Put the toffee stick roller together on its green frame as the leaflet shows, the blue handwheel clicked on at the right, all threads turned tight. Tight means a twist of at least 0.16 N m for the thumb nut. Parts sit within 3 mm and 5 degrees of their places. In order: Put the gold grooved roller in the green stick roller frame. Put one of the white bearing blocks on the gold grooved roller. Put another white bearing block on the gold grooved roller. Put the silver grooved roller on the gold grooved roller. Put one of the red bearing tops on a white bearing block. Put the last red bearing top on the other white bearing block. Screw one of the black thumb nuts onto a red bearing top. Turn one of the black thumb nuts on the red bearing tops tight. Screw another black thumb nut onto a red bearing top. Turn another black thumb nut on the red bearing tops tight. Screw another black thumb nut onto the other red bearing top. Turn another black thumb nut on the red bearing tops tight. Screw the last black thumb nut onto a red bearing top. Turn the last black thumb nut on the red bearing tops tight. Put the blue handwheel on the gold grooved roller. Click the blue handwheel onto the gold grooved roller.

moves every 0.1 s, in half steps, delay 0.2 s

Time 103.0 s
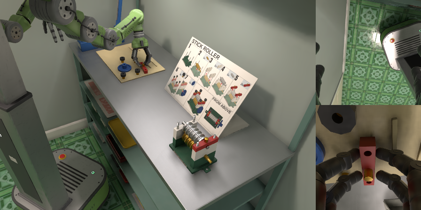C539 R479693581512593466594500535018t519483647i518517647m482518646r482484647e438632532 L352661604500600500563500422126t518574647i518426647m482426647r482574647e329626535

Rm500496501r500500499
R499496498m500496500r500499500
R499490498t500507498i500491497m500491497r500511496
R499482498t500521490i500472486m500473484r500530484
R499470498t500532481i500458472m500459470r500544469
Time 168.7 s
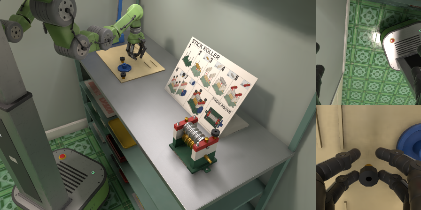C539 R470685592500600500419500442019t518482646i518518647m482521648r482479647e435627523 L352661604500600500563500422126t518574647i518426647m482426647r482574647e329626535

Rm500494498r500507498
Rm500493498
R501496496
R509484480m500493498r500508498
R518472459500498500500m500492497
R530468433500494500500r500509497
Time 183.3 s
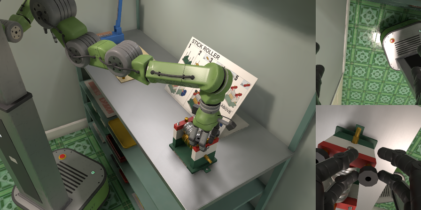C539 R539662401500600500438500421023t518480646i518520647m482521647r482479647e472605439 L352661603500600500563500422126t518574647i518426647m482426647r482574647e329626535

R481498491500614500500t500513494i500482491m500473487r500528487
R481498493500618500500t500490505i500514507m500499501r500502501
R480498499500620500500t500489505i500516508
R479498501502620500500
R480500506502620500500t500496502i500507503m500497500r500504500
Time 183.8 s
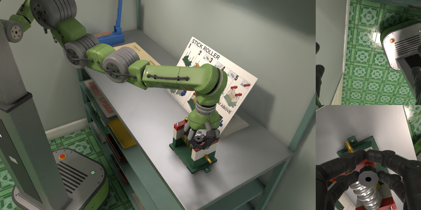C539 R536662400501600500401500487000t518491642i518504640m482519646r482480646e470611439 L352661603500600500563500422126t518574647i518426647m482426647r482574647e329626535

R482500508500620502500m500496500r500505499
R485500513500618502500r500506498
R488500516502618500500m500495499r500506498
R492500517502620500500r500506498
R496500518502620500500m500494498r500507498
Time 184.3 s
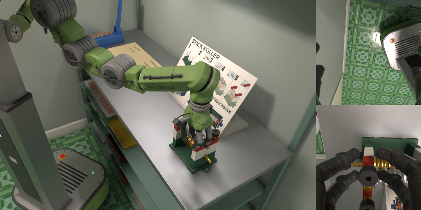C539 R531662402500600500454501589021t518481647i518518647m482521648r482479648e467618441 L352661603500600500563500422126t518574647i518426647m482426647r482574647e329626535

R500498516500618500500
R503498515500618502500i500500499m500493497r500508497
R507498514502620500500e511502505
R509498512502620500500m500492497r500508497e509496504
R512498509500618500500m500491497r500508497e512496503
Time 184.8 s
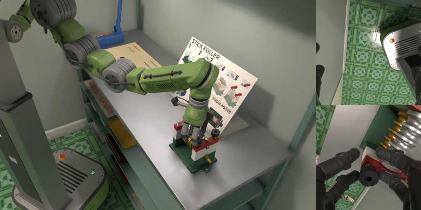C539 R532662407500600500559500580021t518481647i518518647m482521647r482480647e468624443 L352662603500600500563500422126t518574647i518426647m482426647r482574647e329626535

R515498506500620500500
R514498501500620498500m500490497r500509497
R515498497500620498500m500490497
R514496493500620500500m500489497
R511496490500620500500m500489497r500510497
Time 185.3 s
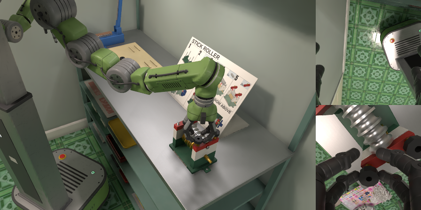C539 R536662408500600500598500483021t518481647i518518646m482521647r482480647e471624443 L352662603500600500563500422126t518574647i518426647m482426647r482574647e329626535

R510496486500620498500m500488497
R506496485500610498500
R500496490500570500500m500488497r500511497
Rm500487497
R496498499499504498500m500487496r500512496
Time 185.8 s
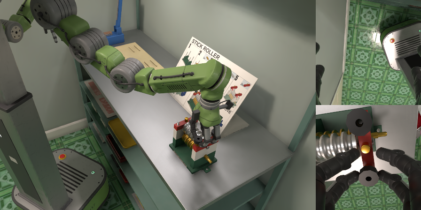C539 R539662406500600500534500406021t518481647i518518646m482520647r482480647e474622441 L352661603500600500563500422126t518574647i518426647m482426647r482574647e329626535

hold
R496498501500500500500m500487495r500513496
Rr500514496
Rm500486495
Rt500498500i500503501m500489496r500511496
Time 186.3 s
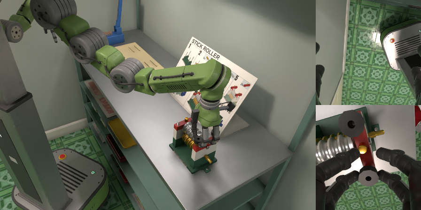C539 R540662405500600500530500405021t518481647i518518646m482520647r482480647e474622440 L352662603500600500563500422126t518574647i518426647m482426647r482574647e329626535

Rt500492499i500508500m500495496r500505496
Rm500496496r500504496
Rt500494500i500506500m500497496r500503497
R496496499500498500500t500498500m500498497r500502498
Rm500499498r500501499
R496494501500492500500m500500499r500500499
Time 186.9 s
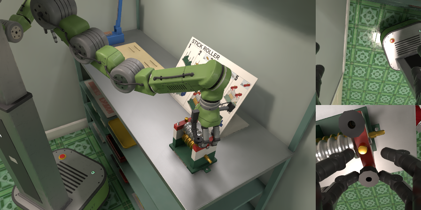C539 R539662405500600500530500405035t518474646i518525646m482521645r482479645e474622440 L352661603500600500563500422126t518574647i518426647m482426647r482574647e329626535

R492496506500452500500m500500501r500499500
R489498512500408500500m500501501r500498500
R487498513500386500500m500502501r500497501
R483498512500382500500m500503501r500496501
R482498508500380500500m500503502r500497502
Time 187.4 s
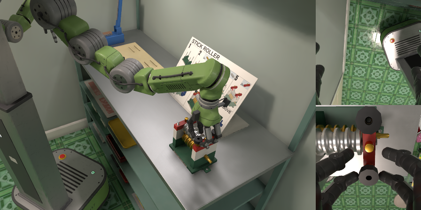C539 R538662407500600500561500421037t518474646i518526647m482522645r482478645e474623441 L352661603500600500563500422126t518574647i518426647m482426647r482574647e329626535

R481498504500380500500
R478498499500380500500m500502501r500499501
R479498495500380500500
R482498490500380502500
R484498488500380502500
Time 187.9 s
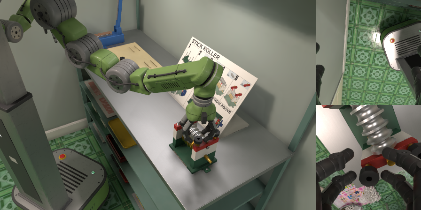C539 R534662408501600500598499519037t518474646i518526647m482526647r482474647e469624443 L352662603500600500563500422126t518574647i518426647m482426647r482574647e329626535

R487498487500380500500
R490498483500382500500
R494498482500382500500
R498498481500380500500
R502498482498380500500
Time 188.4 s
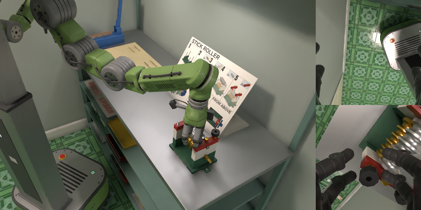C539 R531662405500600500526500597037t518474646i518526647m482527647r482474647e467621442 L352662603500600500563500422126t518574647i518426647m482426647r482574647e329626535

R506498485498382500500
R509498488500382500500
R511496488500382498500
R512498491500380498500
R514498495499380498500
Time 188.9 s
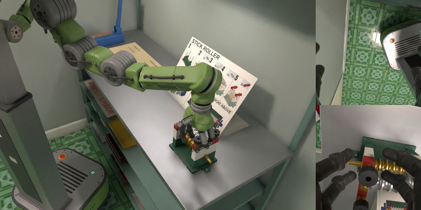C539 R532662401499600500425499566037t518474646i518526647m482527647r482474647e468614440 L352661603500600500563500422126t518574647i518426647m482426647r482574647e329626535

R516498502499382498500
R515498506500380500500e510466500 Le500502500
R515496508500380500500e512476503
R512496511500382498500e507494504
R509500514500382498500e504502507
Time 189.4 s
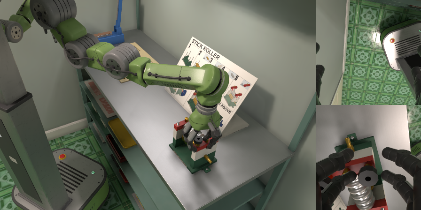C539 R537662400499600500408500462037t518474646i518526647m482527647r482474647e471606439 L352661603500600500563500422126t518574647i518426647m482426647r482574647e329626536

R505498514499388498500
R500498508500430500500
R497498503500474500500
hold
hold
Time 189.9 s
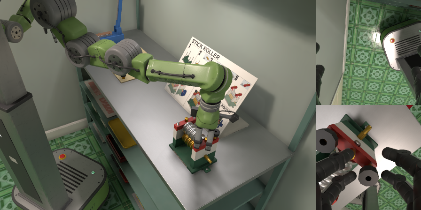C539 R539662403500600500479500402037t518474646i518526647m482527647r482474647e472604441 L352662603500600500563500422126t518574647i518426647m482426647r482574647e329626536

R498498500t500502500i500497500m500497500r500503500
R498498500500502500500t500504500i500495500m500495500r500505500
Rt500504500i500495500m500495500r500505500
Rt500504500i500495500m500495500r500505500
R498498500500502500500t500504500i500495500m500495500r500504500
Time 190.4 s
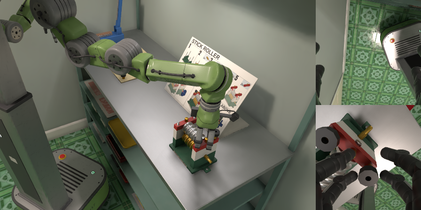C539 R540662403500600500480500402031t518476646i518523647m482524647r482477647e472604441 L352661603500600500563500422126t518574647i518426647m482426647r482574647e329626536

R496498499500510500500t500502500i500499500m500499500r500501500
R494498492500548500500t500506498i500490496m500489496r500511496
R491500486500592500500t500513494i500480491m500478490r500523490
R489498485500614498500t500518492i500473487m500470486r500530486
R485498486500618498500t500512494i500482491m500473487r500528487
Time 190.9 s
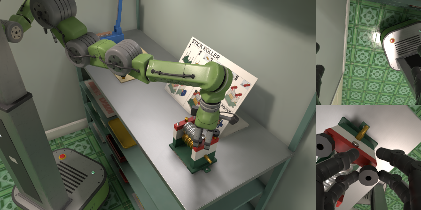C539 R539662402500600500457500410017t518482645i518515645m482520647r482480647e472605440 L352662603500600500563500422126t518574647i518426647m482426647r482574647e329626536

R482496490500620500500t500504498i500494497m500475489r500525489
R481496493500620500500t500491505i500516507m500499501r500501501
R480496497500620500500t500490505r500502501
R479498501500620500500t500492504
R480500506502618500500m500496499
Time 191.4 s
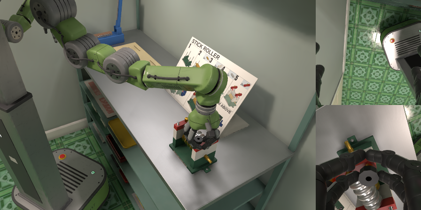C539 R535662400501600500400501498004t518488644i518508642m482521647r482480647e470611439 L352661603500600500563500422126t518574647i518426647m482426647r482574647e329626536

R481500510502618500500i500502501m500495499r500504499
R485500513501618502500r500505499
R489500514501620502500m500494499r500506498
R492500517500620500500
R496500518500620500500m500493498r500506498
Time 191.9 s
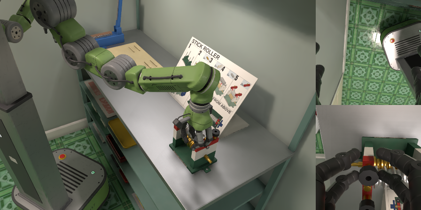C539 R531662402500600500454500589020t518482646i518518647m482521647r482479648e467619440 L352661603500600500563500422126t518574647i518426647m482426647r482574647e329626536

R500498518502618500500m500492498r500506498
R504498517502618500500r500507498
R507498514502620500500m500491498
R509498512502620500500r500508498
R512498509500618500500m500491497r500508497
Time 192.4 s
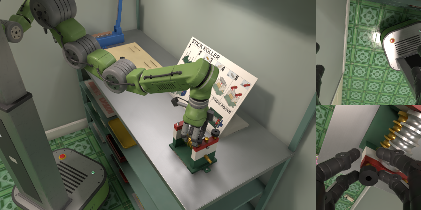C539 R532662407500600500559500581020t518482646i518518647m482521648r482480647e468624442 L352661603500600500563500422126t518574647i518426647m482426647r482574647e329626536

R513498505500618500500m500490497r500509497
R514498501500620500500m500490496
R515498497500620500500m500489496
R514498493500620498500r500510497
R512498491500620498500
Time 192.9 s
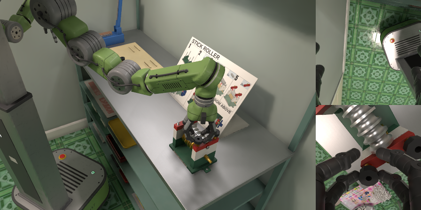C539 R536662408500600500599500483020t518482646i518518647m482520647r482480647e471625443 L352662603500600500563500422126t518574647i518426647m482426647r482574647e329626536

R510498486500620498500m500489496r500511497
R506498485500612500500m500488496
R502498490500570500500r500512496
R499498498500526498500m500488496
Rr500513496
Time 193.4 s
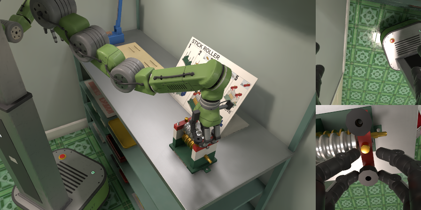C539 R539662405499600500535501406020t518482646i518518647m482520647r482479647e475622440 L352661603500600500563500422126t518574647i518426647m482426647r482574647e329626536

Rm500487496
Rt500496500i500503500m500490496r500509496
Rt500491500i500508500m500496497r500504497
Ri500508500m500497497r500503497
R496496499500498500500t500495500m500498497r500501497
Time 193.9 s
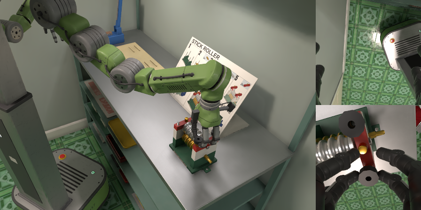C539 R540662405500600500530500405023t518480646i518519647m482520647r482480647e474622440 L352661603500600500563500422126t518574647i518426647m482426647r482574647e329626536

Rm500499498r500501498
Rm500500499r500500499
R498496501498492500500m500501500r500499500
R494496507498452500500m500501500
R489498512500412500500m500503501r500498501
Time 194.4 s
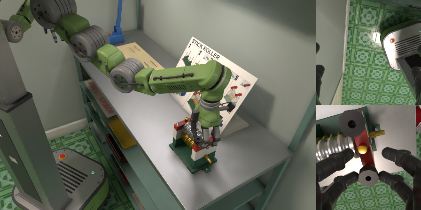C539 R539662405500600500531500405037t518473646i518526647m482522645r482478645e474622440 L352661603500600500563500422126t518574647i518426647m482426647r482574647e329626536

R485500513500390500500m500504502r500497501
R483498510500386500500m500504502r500497502
R482498508500384500500r500497501
R481498504500384502500
R480498499500384502500
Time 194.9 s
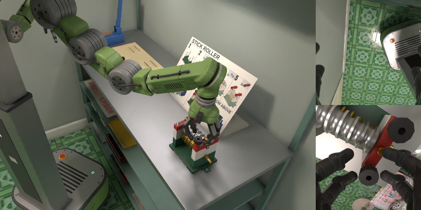C539 R537662408501600500593499462037t518473646i518526647m482525646r482475646e472625442 L352661603500600500563500422126t518574647i518426647m482426647r482574647e329626536

R480498497500384502500
R481500493500384500500
R482500490500386500500
R485498486500384500500
R489498485500384502500
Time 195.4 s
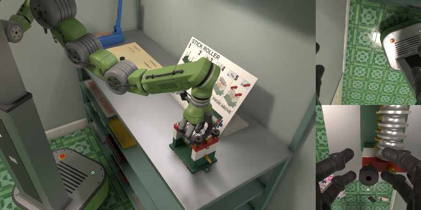C539 R532662407501600500577500564037t518473646i518526647m482526647r482473646e469626443 L352662603500600500563500422126t518574647i518426647m482426647r482574647e329626536

R493498484500386502500
R496498483500386500500
R500498482500384500500
R504498484500384500500
R508496485500384498500
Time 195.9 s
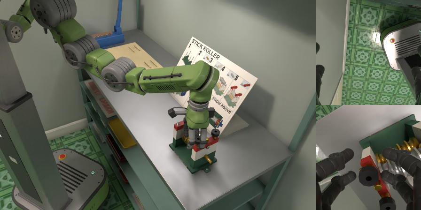C539 R531662403500600500481500598037t518473646i518526647m482526647r482473646e467622441 L352661603500600500563500422126t518574647i518426647m482426647r482574647e329626536

R509496488500386498500
R511498490499386498500
R514498493499386498500
R515498497498386500500
R514498501500384500500
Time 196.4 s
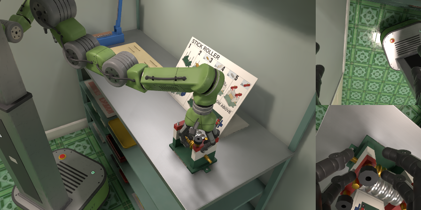C539 R534662400500600500404500530037t518473646i518526647m482526647r482473646e469615439 L352661603500600500563500422126t518574647i518426647m482426647r482574647e329626536

R513498505500384498500
R513496507500392498500
R507496506499432498500
Re501480502
R496500501500498500500
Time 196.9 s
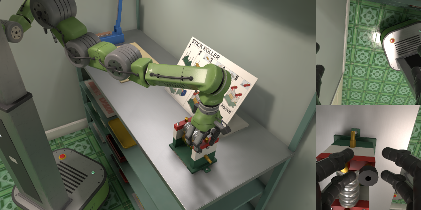C539 R538662401500600500424500435037t518473646i518526647m482526647r482473646e472608439 L352661603500600500563500422126t518574647i518426647m482426647r482574647e329626536

hold
R498498500500500500500
hold
Rt500502500i500497500m500497500r500502500
Rt500504500i500495500m500495500r500504500
R496498499t500504500i500495500m500495500r500504500
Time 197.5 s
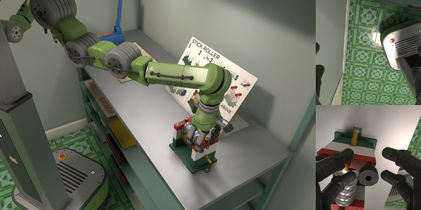C539 R538662401500600500427500431037t518473646i518526647m482526647r482473646e472607439 L352661603500600500563500422126t518574647i518426647m482426647r482574647e329626536

R496498499500502500500t500504500i500495500m500495500r500504500
R496498499500506500500t500504500i500495500m500496500r500504500
R497498497500522500500t500504500r500504500
R493498496500542500500t500502500i500496499m500495499r500504499
R487498495500576498500t500508497i500486494m500484494r500515495
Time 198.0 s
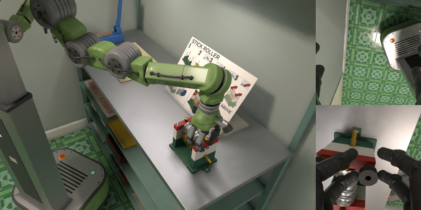C539 R538662401500600500424500434024t518480646i518519647m482521647r482478647e472607439 L352661603500600500563500422126t518574647i518426647m482426647r482574647e329626536

R482500496500606498500t500515493i500477489m500474488r500525489
R480498497500618500500
R479498501500620500500t500506497i500491496m500477490r500521491
R480496506500620500500t500491505i500515507m500499501r500502501
R482496508502620500500
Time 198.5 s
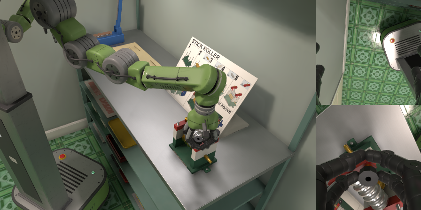C539 R535662400500600500401500513000t518491642i518503640m482519646r482480646e470612439 L352661603500600500563500422126t518574647i518426647m482426647r482574647e329626536

R485498511502620500500m500498500r500503501
R489500514502620500500m500496499r500505500
R492500517502620500500r500505499
R495500519501620502500m500494499r500505499
R500500518501622502500i500501500m500494498
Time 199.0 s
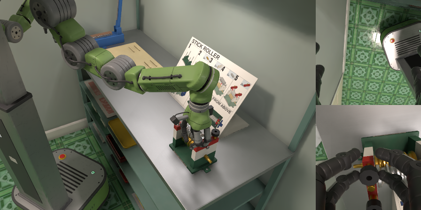C539 R531662403501600500468500595019t518482647i518517647m482521648r482480648e467619441 L352661603500600500563500422126t518574647i518426647m482426647r482574647e329626536

R504498517500620500500m500493498r500505498
R507498516500620500500r500506498e509508506
R511500513502620500500m500492498e509500504
R514498510502620500500r500507498
R515498506500622500500m500491497
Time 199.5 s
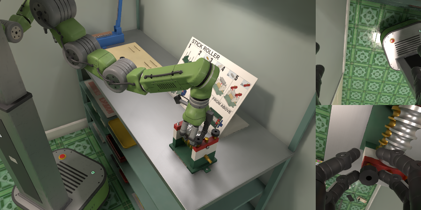C539 R532662407500600500572500570020t518482647i518518647m482521647r482480647e468624443 L352662603500600500563500422126t518574647i518426647m482426647r482574647e329626536

R516498502500622500500r500508497
R515498497500620498500m500491497
R514498493500620498500m500491497r500509497
R512498491500620500500r500510497
R510498486500622500500m500490497
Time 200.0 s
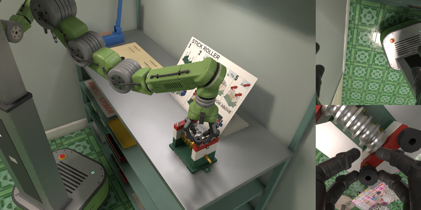C539 R537662408500600500594500466020t518482647i518518647m482520647r482479647e472624442 L352662603500600500563500422126t518574647i518426647m482426647r482574647e329626536

R508498485500612498500r500511497
R502496490499570498500
R497496495498526500500m500489497
Rm500489496r500512496
Rr500513496
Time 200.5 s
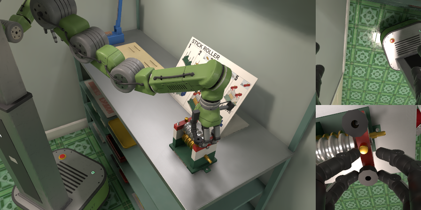C539 R540662406500600500536500407020t518482647i518518647m482520647r482479647e475622440 L352661603500600500563500422126t518574647i518426647m482426647r482574647e329627536

Rt500497500i500503500m500492496r500510496
Rt500492500i500508500m500498497r500504497
Rt500492500i500508500m500499497r500503497
R498496500m500500498r500502497
Rm500501499r500501498
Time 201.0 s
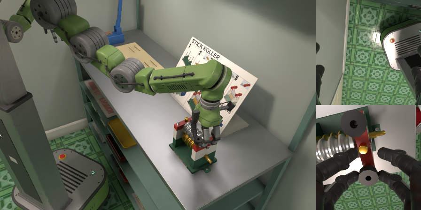C539 R540662405500600500534500406029t518477647i518522647m482520646r482479646e474622440 L352662603500600500563500422126t518574647i518426647m482426647r482574647e329627536

R496496501500498500500m500502500
R496496501500490500500m500502500r500500499
R492498506500452500500m500504501r500499500
R489500512500412500500m500504502r500498501
R485500511500392500500r500497501
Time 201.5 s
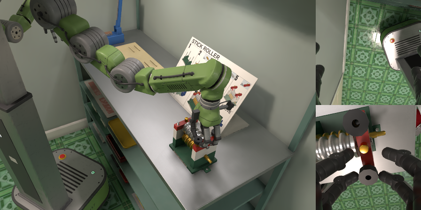C539 R539662406500600500540500409037t518474647i518526647m482523645r482478645e474622441 L352661603500600500563500422126t518574647i518426647m482426647r482574647e329627536

R483498510500386500500r500497502
R482498508500384500500
R481498504502384500500r500498501
R480498499501384502500
R481498495500384502500
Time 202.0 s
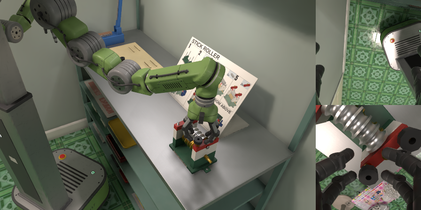C539 R536662408501600500599499486037t518474647i518526647m482526647r482474647e472625443 L352662603500600500563500422126t518574647i518426647m482426647r482574647e329627536

R481498491500386500500
R484498490500386500500
R487498487500384500500
R489500485500384500500
R492500484500386500500
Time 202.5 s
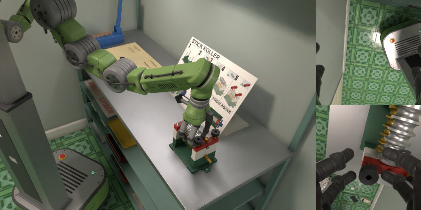C539 R532662407500600500559500580037t518474647i518526647m482526647r482474647e468624443 L352661603500600500563500422126t518574647i518426647m482426647r482574647e329627536

R496498483500386500500
R500496482498384500500
R504496482498384500500
R508498485500386500500
R509498488500386498500
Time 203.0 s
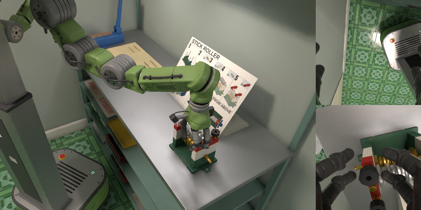C539 R531662402500600500457500590037t518474647i518526647m482526647r482473647e467619441 L352661603500600500563500422126t518574647i518426647m482426647r482574647e329626536

R512498491500386498500
R514498493499386498500
R515498499499386498500
R514498503500384500500
R513496505500384500500
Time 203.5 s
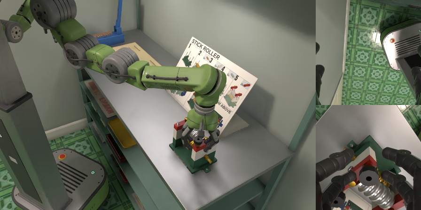C539 R535662399500600500400500506037t518474647i518526647m482526647r482473647e469611439 L352661603500600500563500422126t518574647i518426647m482426647r482574647e329626536

R513496507500394498500
R507496506499434498500e503478503 Le500502500
R500498502499476498500
hold
R496500499500500500500
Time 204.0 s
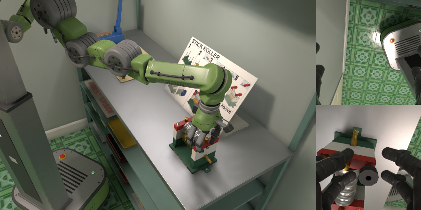C539 R539662401500600500428500430037t518474647i518526647m482526647r482473647e472605439 L352661603500600500563500422126t518574647i518426647m482426647r482574647e329627536

hold
hold
Rt500503500i500497500m500497500r500503500
Rt500506500i500491500m500491500r500509500
R498498500500502500500i500493500m500495500r500510500
Rt500506500i500495500m500495500r500505500
